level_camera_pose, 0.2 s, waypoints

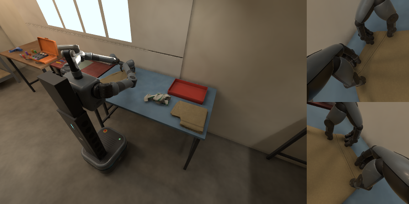R -261 941 1475, -1 100 2, -3 -2 100, 40, tips 17 18 124, 26 74 125, 6 74 125, -15 75 121. L -364 943 1539, 1 100 1, -86 1 -52, 39, tips 17 -19 124, 26 -75 124, 6 -75 124, -15 -75 121. Base. Camera 965, 1 70 71, 100 -1 0
R435735619499600502497498600040t500500500i500500500m500500500r500500500 L409736635501600501414501448039t500500500i500500500m500500500r500500500 B500500500

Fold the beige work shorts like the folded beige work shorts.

R435736619499600502497498600039i500499500 L409737635500600500414500449039m500501500
